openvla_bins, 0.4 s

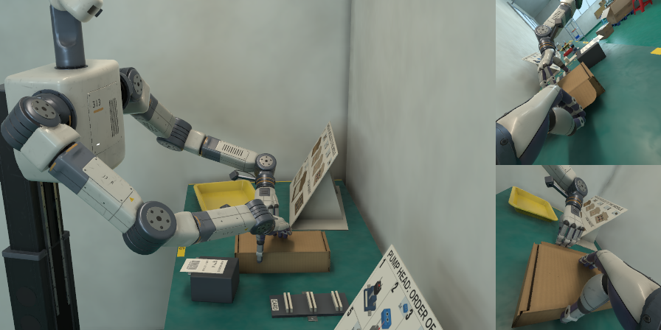R 59 232 1797, 2 81 58, 44 -53 72, 96, tips 14 -13 123, 21 106 124, 4 107 125, -13 107 122, -28 104 102. L 41 207 1954, 1 100 5, 3 -5 100, 0, tips 15 -41 123, 21 -52 125, 5 -47 124, -13 -51 121, -27 -53 110. Base. Camera 846, -2 -95 -31

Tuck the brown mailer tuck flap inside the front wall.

128 124 124 153 128 127 249 129 128 128 128 128 128 128 128 128 128 128 128 128 128 128 127 135 118 71 128 130 0 128 128 128 128 128 128 128 128 128 128 128 128 128 128 128 128 128 128
